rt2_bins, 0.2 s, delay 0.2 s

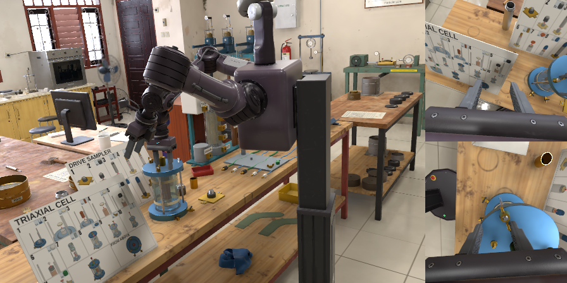R 488 12 234, 0 1 -100, 100 -1 0, 48. L 458 248 375, 50 0 -87, 0 -100 0, 50. Base. Camera -298 1283 759, 39 -88 -28, -92 -38 -8

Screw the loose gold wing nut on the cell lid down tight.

0 143 143 127 128 127 128 153 128 129 128 128 128 128 140 128 128 128
